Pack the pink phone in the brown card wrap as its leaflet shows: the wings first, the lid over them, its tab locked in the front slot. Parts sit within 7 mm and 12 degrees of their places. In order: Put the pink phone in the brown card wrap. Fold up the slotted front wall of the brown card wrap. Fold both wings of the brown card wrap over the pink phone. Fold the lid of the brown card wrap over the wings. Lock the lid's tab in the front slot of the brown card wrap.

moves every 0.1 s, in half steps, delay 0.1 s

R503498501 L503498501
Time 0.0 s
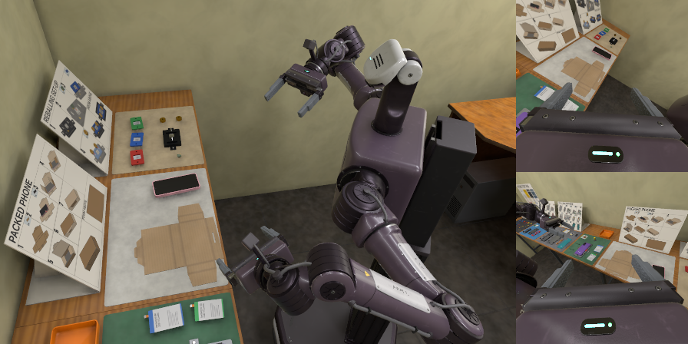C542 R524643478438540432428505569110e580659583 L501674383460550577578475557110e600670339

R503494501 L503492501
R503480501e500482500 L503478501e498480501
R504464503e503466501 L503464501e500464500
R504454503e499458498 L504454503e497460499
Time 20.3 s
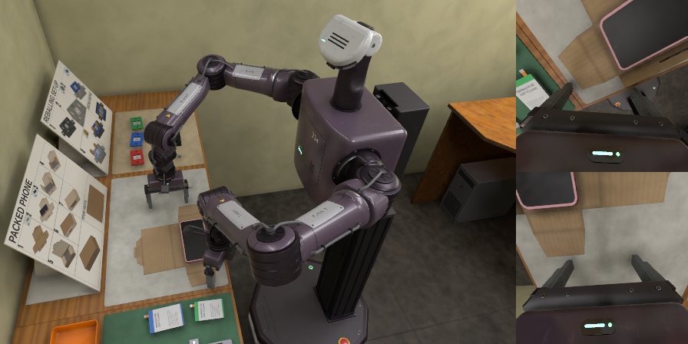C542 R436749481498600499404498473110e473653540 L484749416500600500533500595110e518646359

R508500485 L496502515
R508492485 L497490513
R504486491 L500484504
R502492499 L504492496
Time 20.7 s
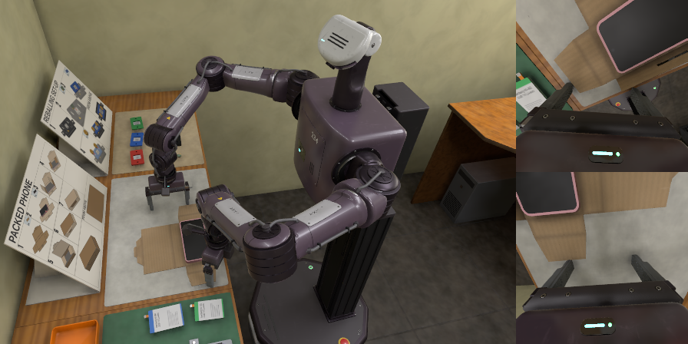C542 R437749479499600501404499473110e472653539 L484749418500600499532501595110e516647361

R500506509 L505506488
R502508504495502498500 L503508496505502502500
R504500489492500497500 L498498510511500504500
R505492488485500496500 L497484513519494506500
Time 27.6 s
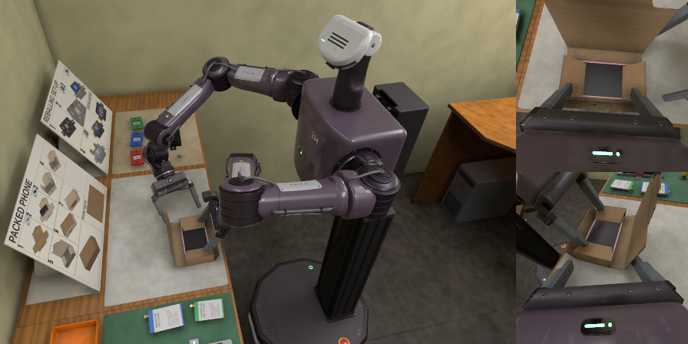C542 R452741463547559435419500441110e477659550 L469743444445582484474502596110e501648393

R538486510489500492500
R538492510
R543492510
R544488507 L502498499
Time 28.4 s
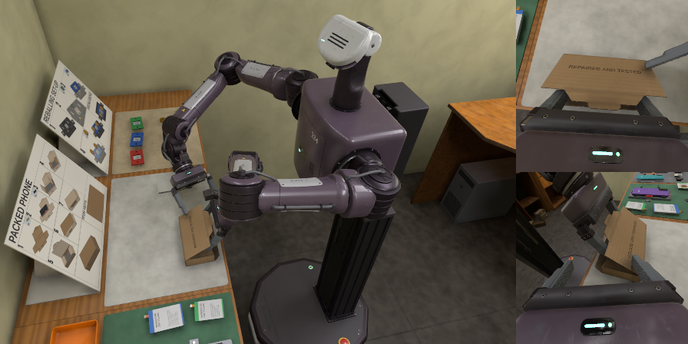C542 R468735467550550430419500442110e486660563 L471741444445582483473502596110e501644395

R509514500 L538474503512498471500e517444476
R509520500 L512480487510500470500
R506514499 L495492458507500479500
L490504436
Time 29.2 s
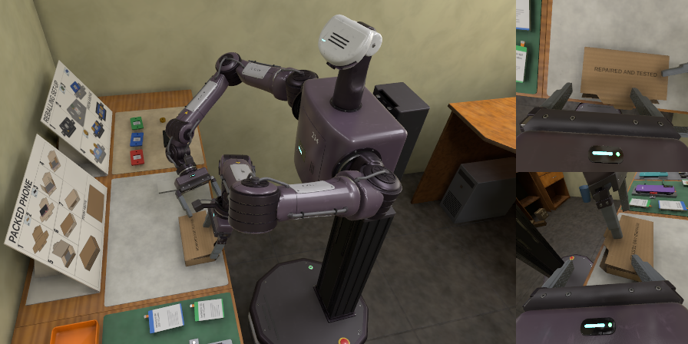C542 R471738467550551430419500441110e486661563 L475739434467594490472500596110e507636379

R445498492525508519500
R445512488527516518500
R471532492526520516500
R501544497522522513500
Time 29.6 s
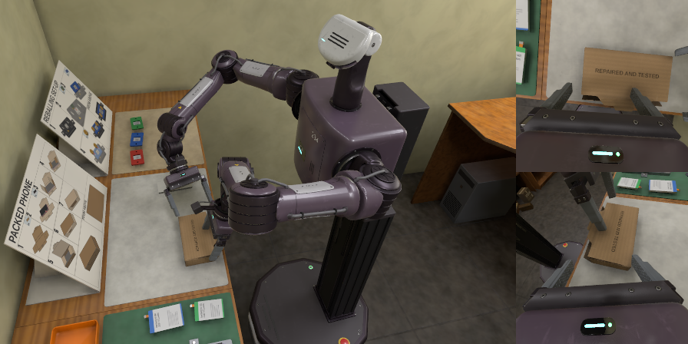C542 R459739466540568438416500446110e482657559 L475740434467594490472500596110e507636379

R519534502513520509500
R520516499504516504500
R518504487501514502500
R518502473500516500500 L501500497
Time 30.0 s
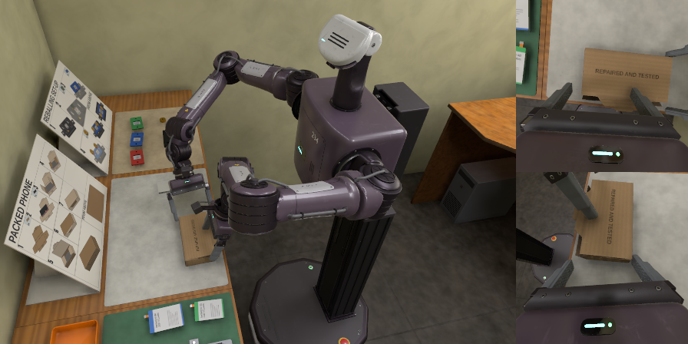C542 R460746466526577441409500459110e485659562 L475740434467594490472500596110e507636379

R520500463499516498500
R517498462499516498500
R512498476500510500500
hold
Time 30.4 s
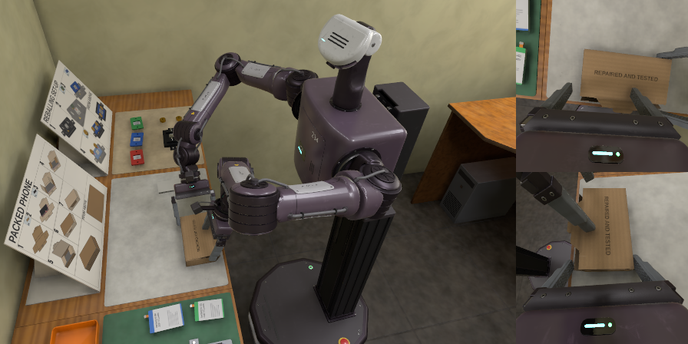C542 R463746459518576438404500471110e485661562 L475740434467594490472500596110e507636378

R504498498
hold
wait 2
R503498496
hold
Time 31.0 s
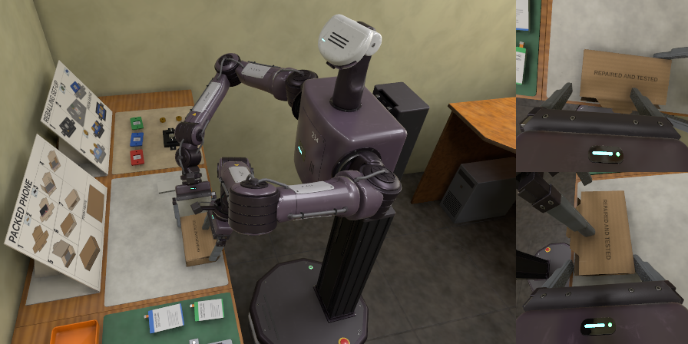C542 R464746458517577438404500473110e485662562 L475740434467594490472500596110e507636378

hold
hold
R502500499500500500472
hold
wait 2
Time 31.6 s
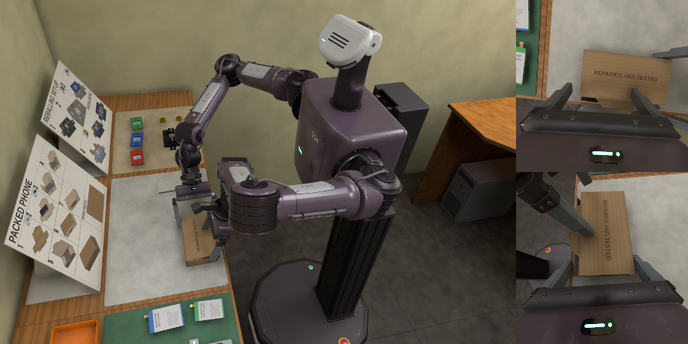C542 R464746458518576438404500473109e485662562 L475740434467594490472500596110e507636378

hold
hold
R503498496
R499498494500502500500
R496498491
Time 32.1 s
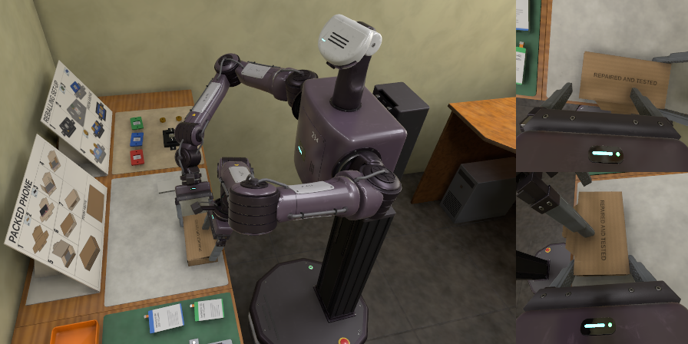C542 R463746458518576438404500473091e485662562 L475740434467594490472500596110e507636378

R495500489500504500500
R496498493
hold
L516494501504502494500
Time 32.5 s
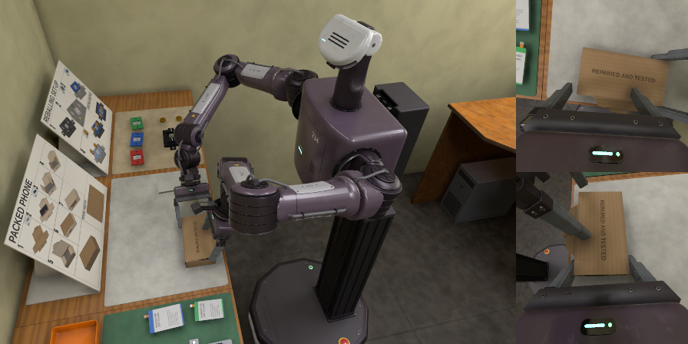C542 R462746457516576438403500475091e484662561 L475740434467594490472500596110e507636378

L538486503506506481500
L556486505508506471500
L566498511508502471500
L555506511506500477500
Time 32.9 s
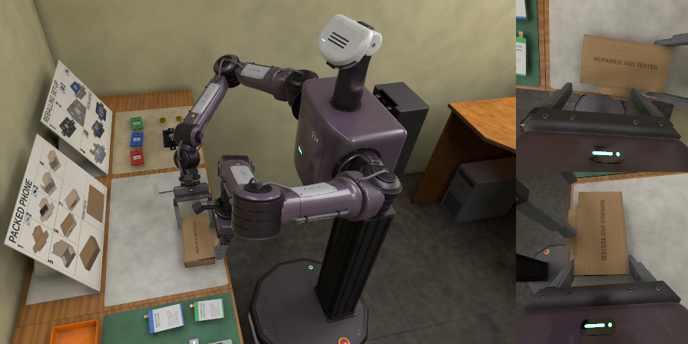C542 R462746457516576438403500475091e484662561 L482738434479598494475500597110e509635375

L528502506503500487500
hold
hold
hold
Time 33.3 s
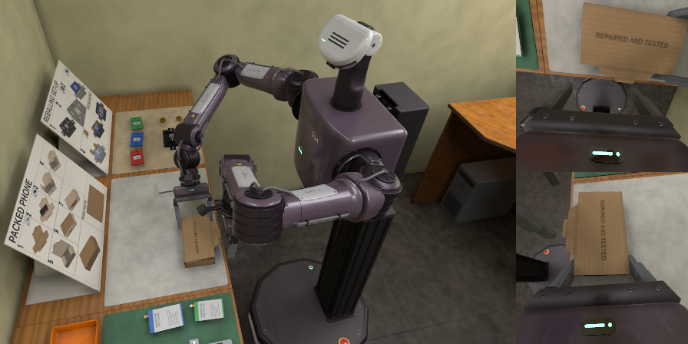C542 R462746457516576438403500475091e484662561 L489739436490599497475500597110e509637374

L501516488502504495500
L497530481504508491500
L492528484502506499500
L487518491497502513500
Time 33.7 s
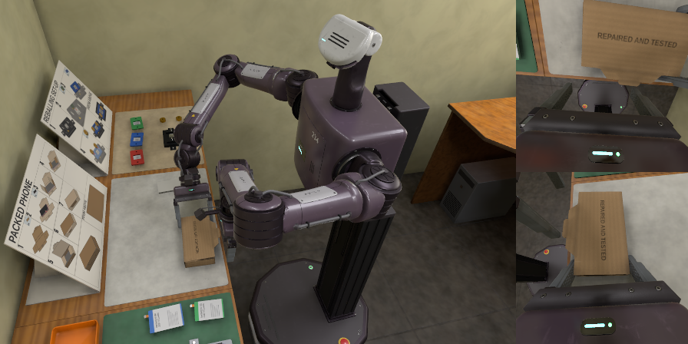C542 R462746457516576438403500475091e484662561 L488742434493600498478500598110e510639372

L487510496493500526500
L482504496491500536500e492496515
L484496495493500539500e492490520
R509500500500498500500 L487490496493498539500e488494526
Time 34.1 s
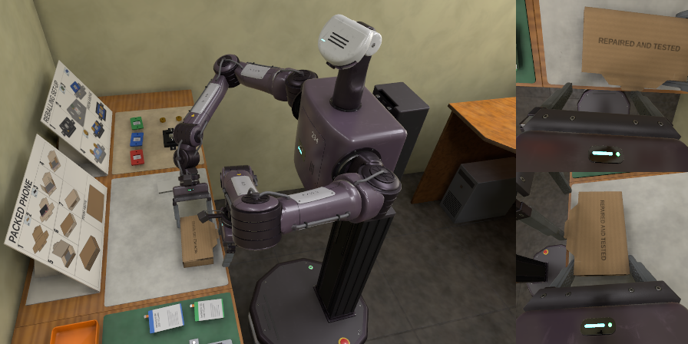C542 R461746457515577438403500476091e484662561 L485745433477597495480501598110e509640374

R511500499 L489488496491498540500
L492488497490498538500
L499488498494498528500
L506488499497498513500
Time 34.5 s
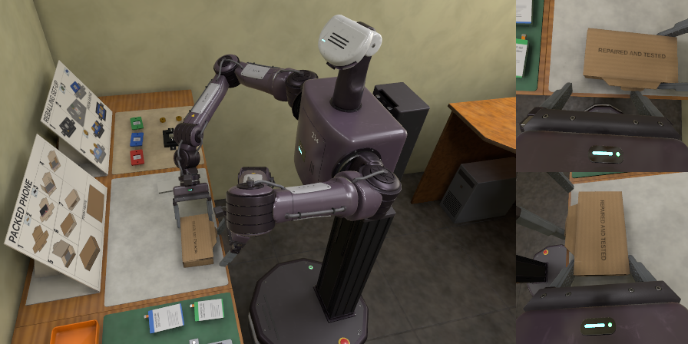C542 R462746457515577438403500476091e485662561 L483744432450586490480500598110e505639382

L519488502503498492500
L530488505505498475500
L516486501508500467500
L495488498508500467500
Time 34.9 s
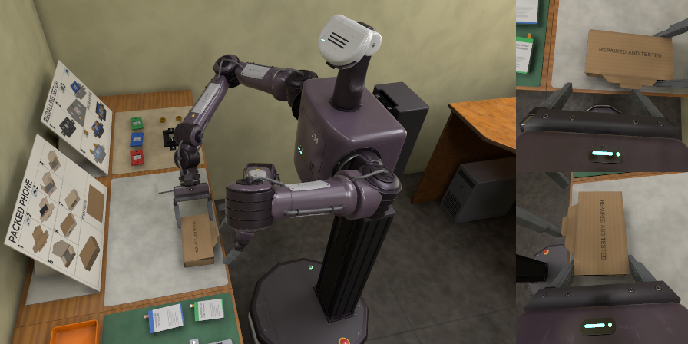C542 R462746457516577438403500475091e485662561 L486741433453588490479501598110e506638381

L487500497508500476500
R502500499501500502500 L492512497506500486500
L496518496502500490500
L496520496501500493500
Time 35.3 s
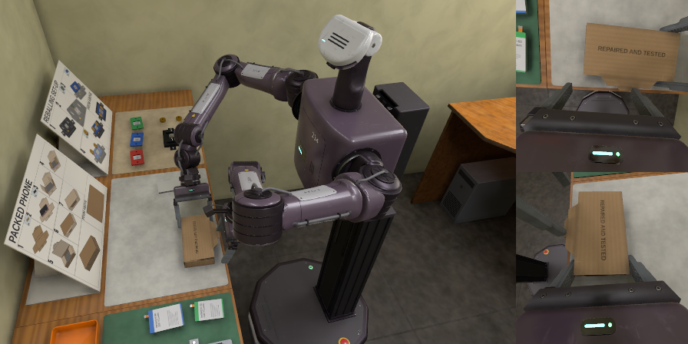C542 R462746457516577438403500475091e485662561 L485741433471595495480499598110e509638373

L491514496500500496500
L489510496
R502500499500500504500 L491506496500498500500
R502504499499500507500 L494504496
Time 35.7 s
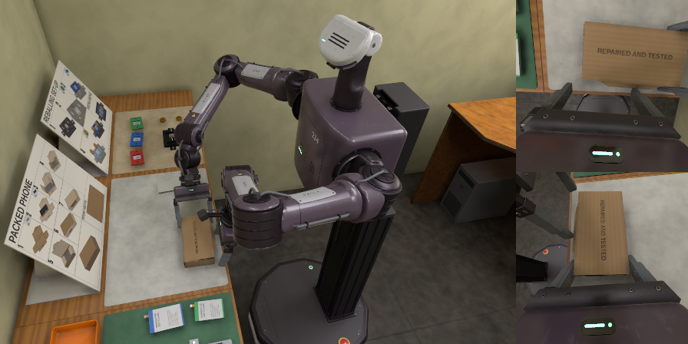C542 R462746457515577438403499475091e485662561 L483744432475597495480500598110e509640373

R499508498497500513500 L494504496
R499510498497500517500 L495508498
R500508500497498513500 L496506497
R502510499 L499500498499498503500
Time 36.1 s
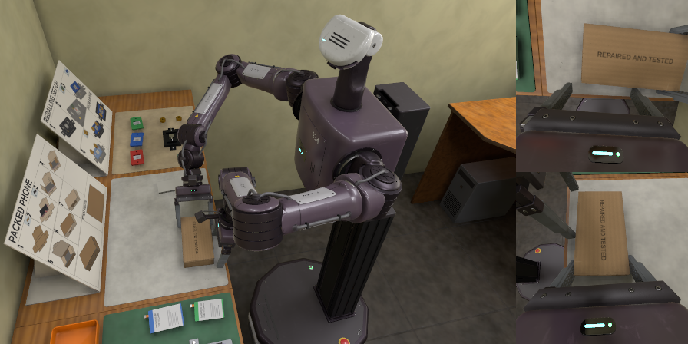C542 R462747456509577436403492476091e486663563 L481746432475597495480500598110e509641373

L512496501498498510500
L528494506496500518500
L544484507495500521500e489490523
R500508500 L548472507496500520500e489484528
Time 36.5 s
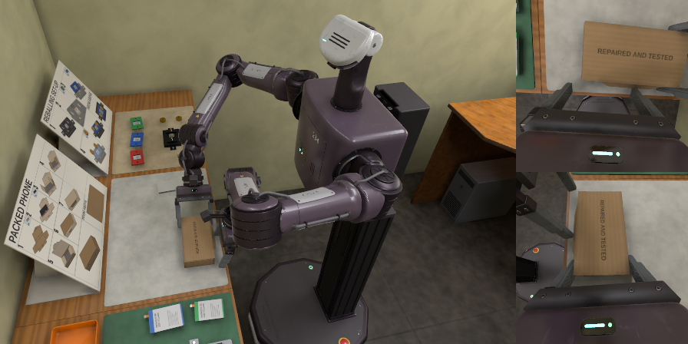C542 R462747456509576436404491475091e486663563 L484746432468595493480500598110e508641375

L539460503496500518500e492474529
R500508500500500504500 L526454498496500515500e497460533
L514468497498500510500e500458527
L506488499e501474520
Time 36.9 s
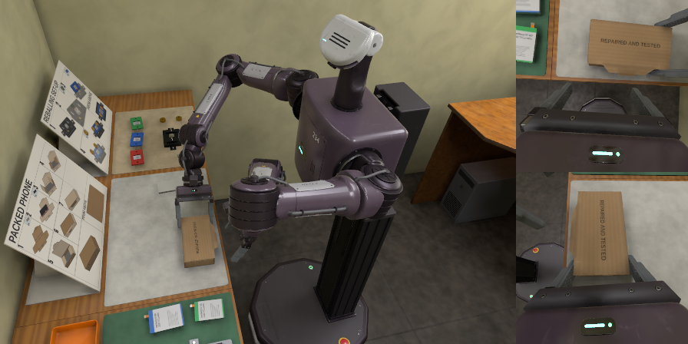C542 R462747456509576436404490475091e486663563 L492737433455589491480500598110e507634381

hold
hold
hold
L504498498500500500500
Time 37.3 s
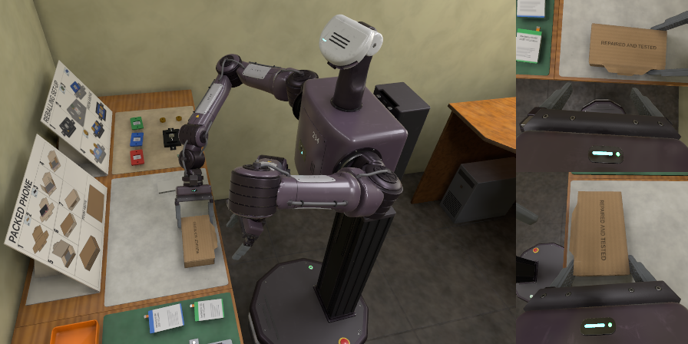C542 R462747456509576436404490475091e486663563 L493736433454588491480500598110e507631384

hold
L501502497499500503500
R503504501502500499500 L496516497497500508500
R503500501503500492500 L494532496495500516500
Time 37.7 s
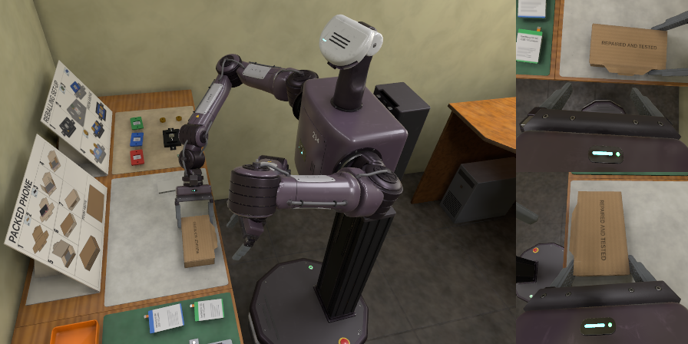C542 R462747456509576436404491475091e486663563 L492737433453588490480500598110e507631384

R504496500504500487500 L489538496495500521500
R505492502505500484500 L487536496496500522500
R507494501504500489500 L486530494495500521500
L486522494496500518500
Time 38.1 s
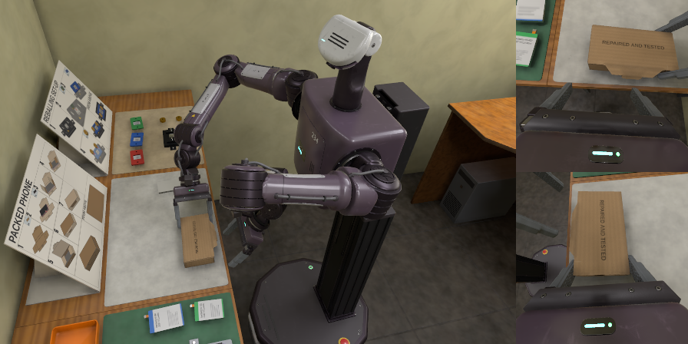C542 R462746457516576438403500475091e485663561 L489745432440579487480500598110e502638394

L492510497499500512500
L499502498
L504500498499500503500
hold
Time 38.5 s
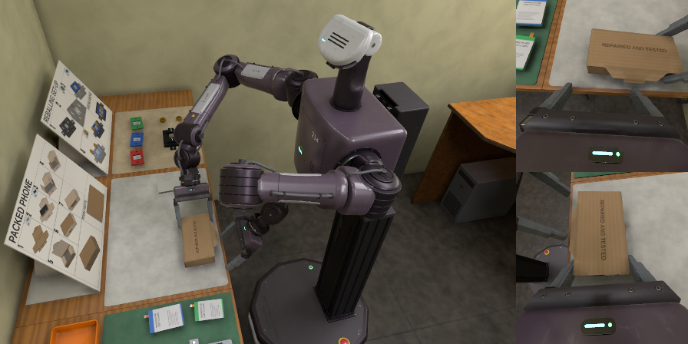C542 R462746457516576438403500476091e485662561 L487747432435575486480500598110e501643400

L502500499
hold
hold
L492500497
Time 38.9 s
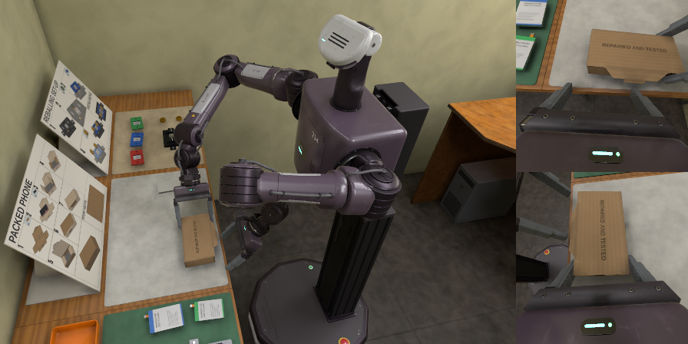C542 R462746457516577438403501476091e485662561 L487747432434574486480500598110e500643401

L484498495501500502500
L487494496
L492492497499500503500
L493490499
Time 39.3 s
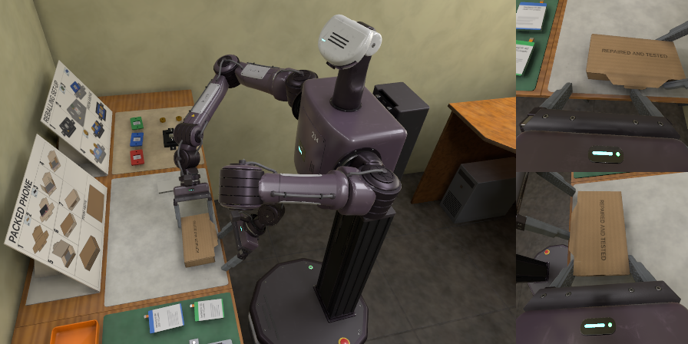C542 R462746457516577438403501475091e484662561 L484747431434574486480500598110e501642398

L493488499
L496484497
L499482498
L502484499502500499500
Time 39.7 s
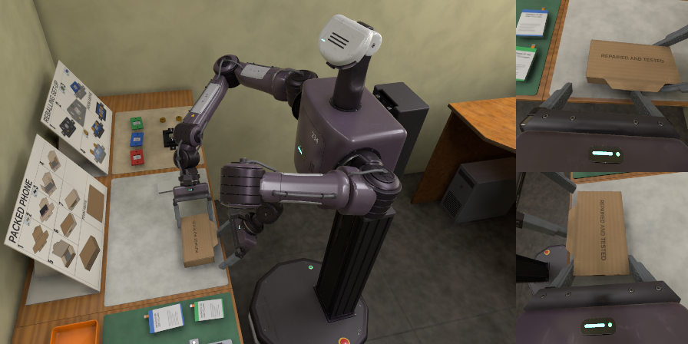C542 R462746457516577438403501476091e484662561 L482744431433573486480500598110e501640397

L504488500502500495500
L517492503504498485500
L529492504505498475500e517470453
L523486502507500470500e526466440
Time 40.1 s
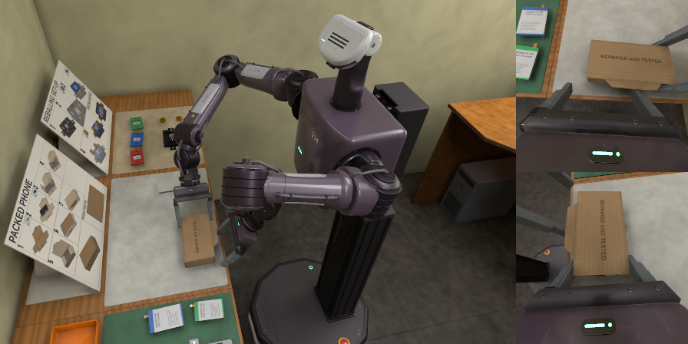C542 R462746457516577438403501475091e484662561 L484742431440579487479501598110e503637393

Re495494494 L513484503509500469500e529472434
L505488502507500479500e520484456
hold
hold
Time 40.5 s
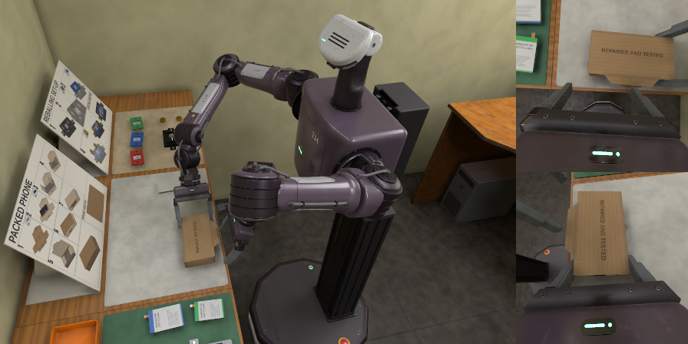C542 R462746456516577438403501475091e484661561 L486739431455589491480500598110e507631382

hold
L502498499
hold
L499496498
R502500499500500504500 L490486498502500495500
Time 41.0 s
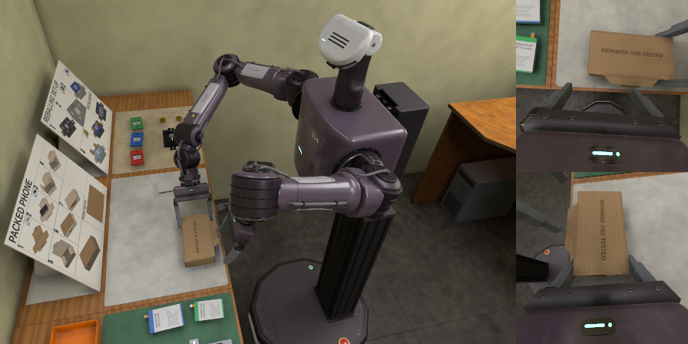C542 R462746457516577438403501475091e484661561 L486739432456589491480500598110e507630382

R500502500499500507500 L479476497503500492500
R499502498498500510500 L470482497502500490500
R499502498498500510500 L463498498502500490500
R502502499498500505500 L466516499504500489500
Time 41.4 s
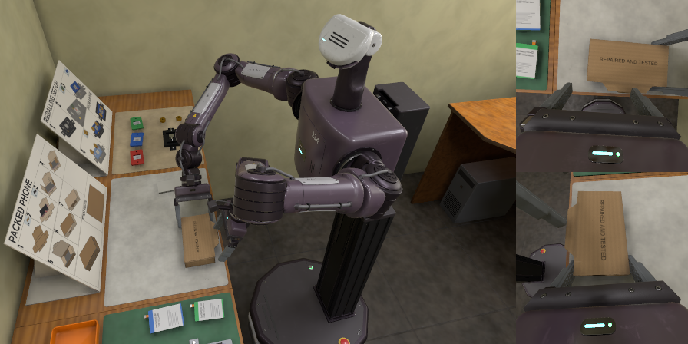C542 R462747457513577437403495475091e485662562 L482736431460591492480500598110e510628378

L476526496503500492500
L487516497502500495500
R502498499 L499504498
hold
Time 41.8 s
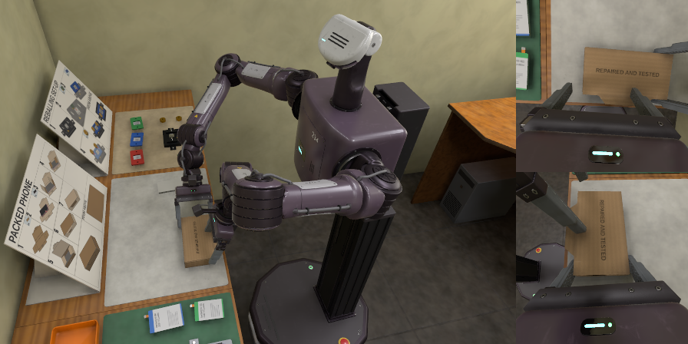C542 R462747457511576436403493475091e485662562 L476740431467594493480500598110e509631377

hold
R502498499500500500514
R502498499500500500509
hold
hold
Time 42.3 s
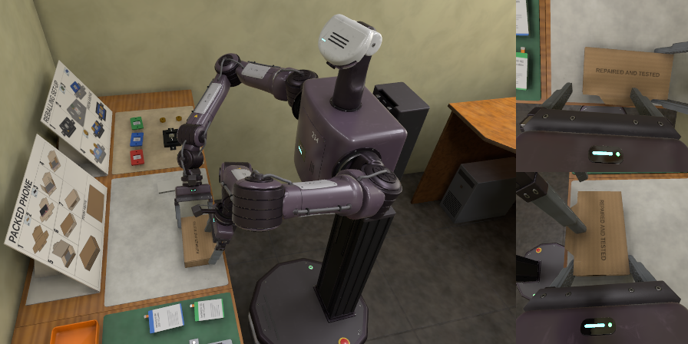C542 R462747457511577437403493475091e485662562 L476740431467594493480500598110e509631377

hold
hold
R504498498502502499500
R507496496503506492500
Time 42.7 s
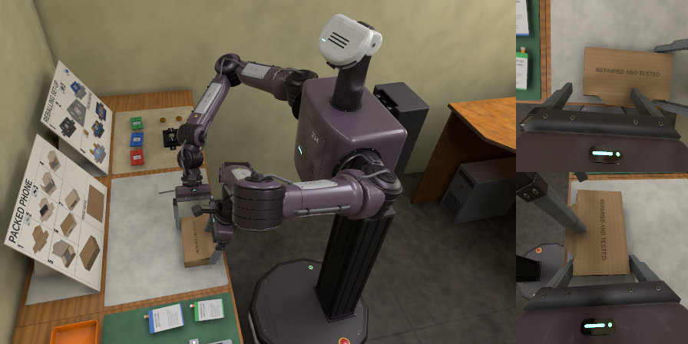C542 R462747457511577437403493475100e485662562 L476740431467594493480500598110e509631377

R508494494503508487500
R506496495502506490500
hold
hold
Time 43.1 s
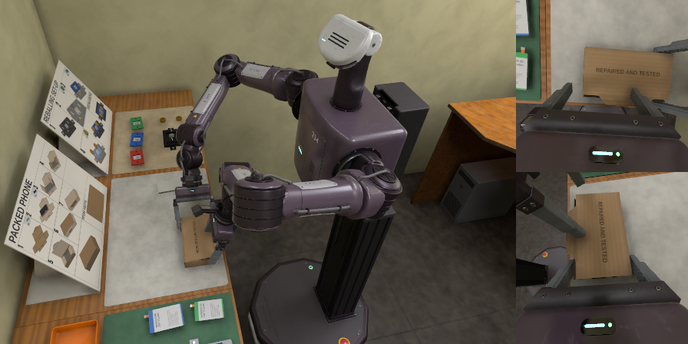C542 R463746456513577437402500479100e485662561 L476740431467594493480500598110e509631377

R503498501500500500482
hold
R502498499
hold
hold
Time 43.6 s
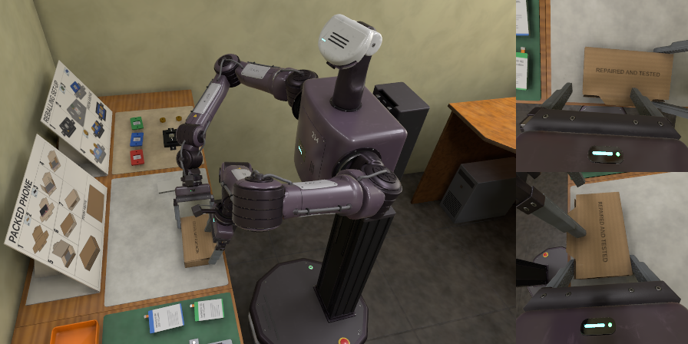C542 R463746456513577437402500480092e485662561 L476740431467594493480500598110e509631377

hold
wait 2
L504498500
L514490502
L527484504
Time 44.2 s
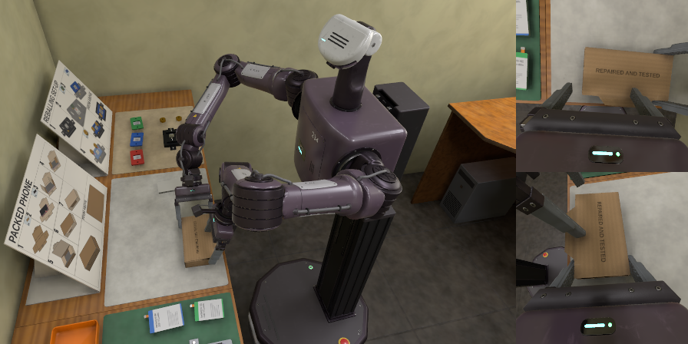C542 R463746456513577437402500480091e485662561 L476740431467594493480500598110e509631377

L540492504
L546502506501498497500
L531504504
hold
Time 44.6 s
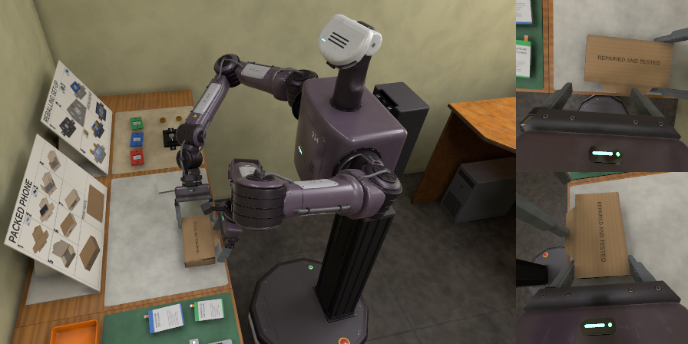C542 R463746456513577437402500480091e485662561 L483739432467594493479500598110e509630377

L504500500
hold
L504498498
hold
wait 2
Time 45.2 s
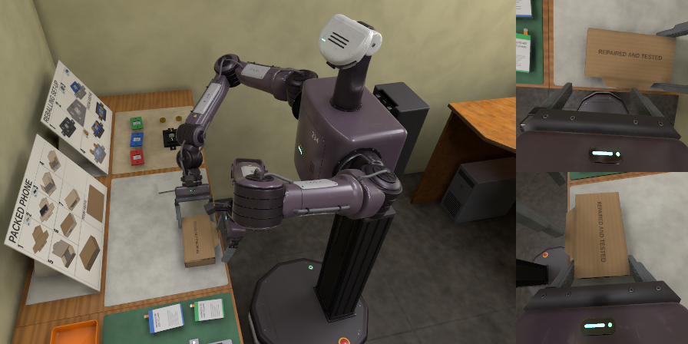C542 R463746456513577437402500480091e485662561 L485739433468594493479500598110e509631377

L501510497501502497500
L499522494e499508498
L499524494501500497500
L496520496
L491514496
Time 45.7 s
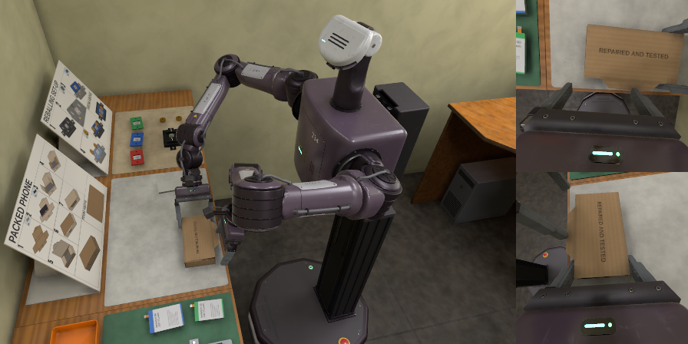C542 R463746456513577437402500480091e485662562 L484743432470595494480500598110e509632377

L491508496
hold
L499500498
hold
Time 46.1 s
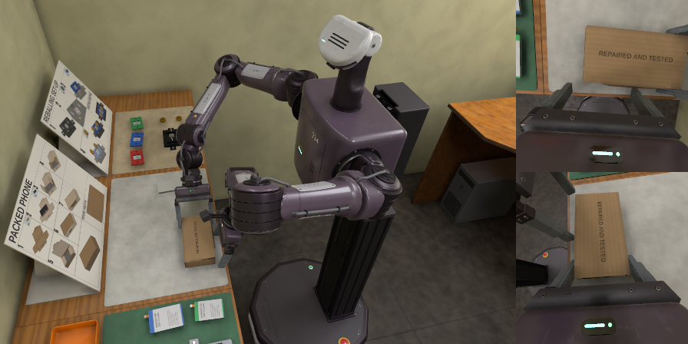C542 R463746456513577437402500480091e485662561 L482745432470595494480500598110e509634377

hold
R504500498501500502500 L499500498501500497500
R502500499500500504500 L499502498502500495500
R502504499499500507500 L496504497
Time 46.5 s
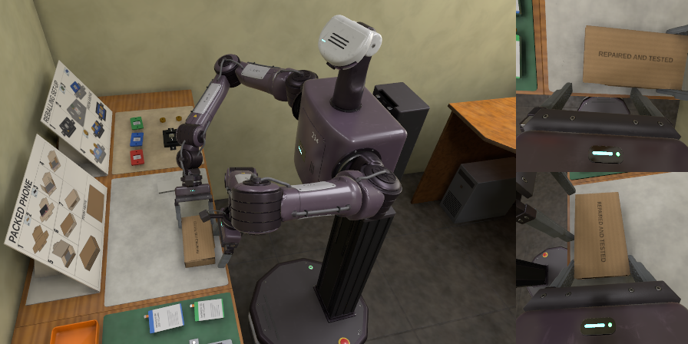C542 R463746456513577437402500480091e485662561 L482745432471596494480500598110e509634377

R502506499498500510500 L496504497
R502506499498500510500 L496502497
R500506500498500510500 L495502498
R500508500 L494500496500498500500
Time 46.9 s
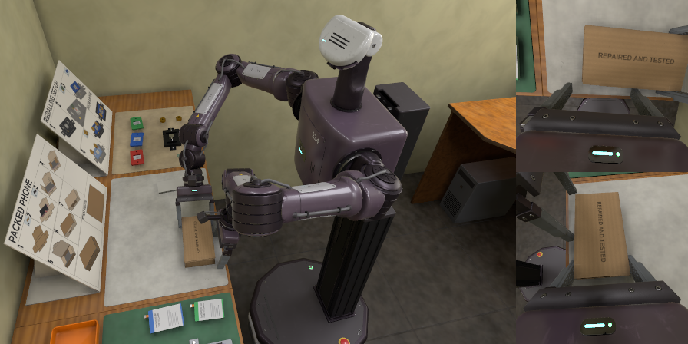C542 R462746456509576436402495480091e486663563 L482746432473596495481500598110e509634376

R500510500499498507500
L509496500498498510500
L525492505496498518500
L543484510496498518500
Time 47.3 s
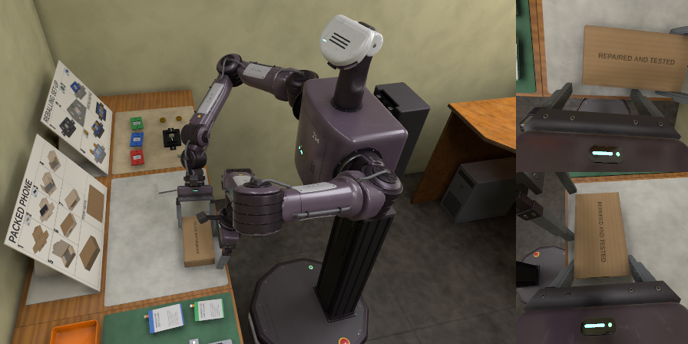C542 R462747456507576435402492480091e486663563 L482746431471595494480500598110e509635377

L547472510496500518500
L540460504496500518500
L527454500496500515500
L514468497498500510500
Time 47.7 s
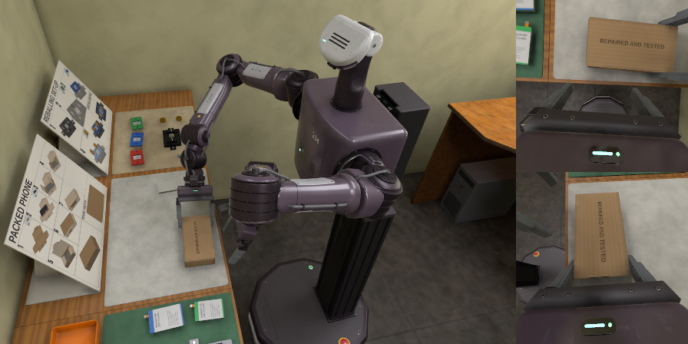C542 R462747456507576435402492480091e486663563 L491740433458590492480500598110e507632382

L505488497
hold
hold
hold
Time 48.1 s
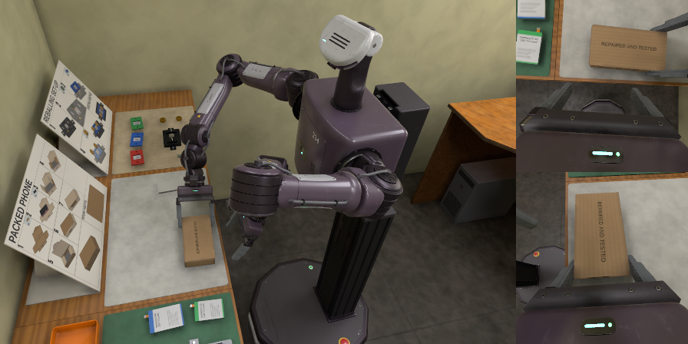C542 R462747456507576435402492480091e486663563 L492736433454588491480500598110e507629384

hold
R500508500500500504519
hold
hold
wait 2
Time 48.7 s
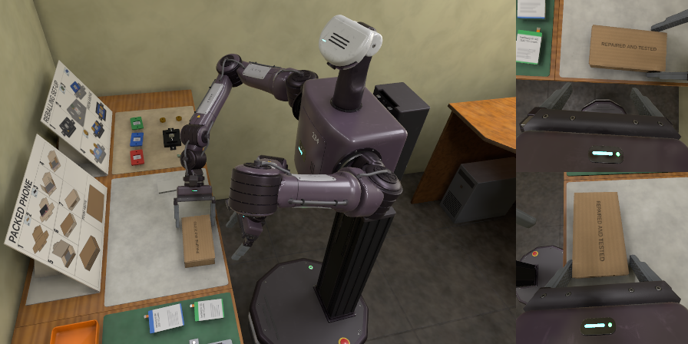C542 R461747456506576435402491480108e486663563 L492736433454588491480500598110e507629384

R511506499
L504498500
hold
R507492510507500501500
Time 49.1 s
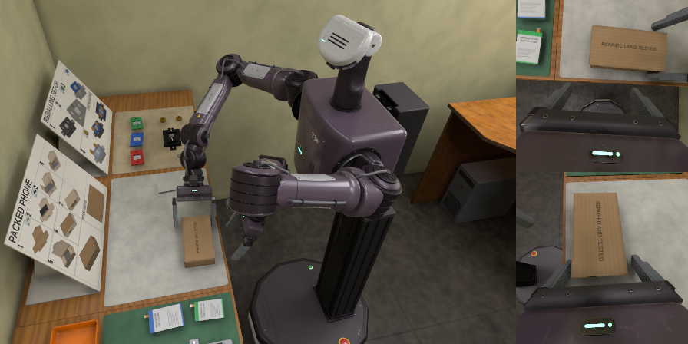C542 R461747456506576435402491480108e486663563 L492736433454588491480500598110e507629384

R505466531517500498500
R497440548521502498500
R499436556524502499500
R502438557524500499500
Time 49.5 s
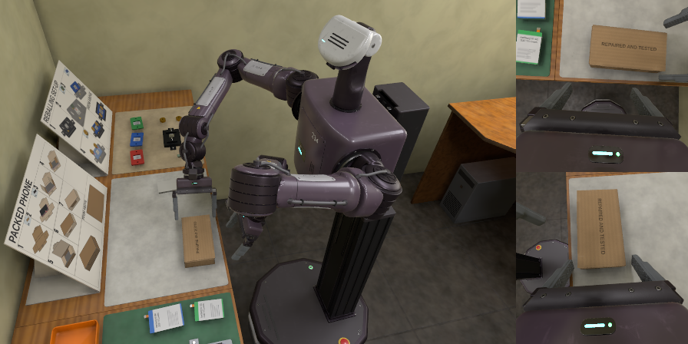C542 R462740462507582443402494480110e488658566 L492736433454588491480500598110e507629384

R503440559525500496500
R504454547521502496500
R502476521
hold
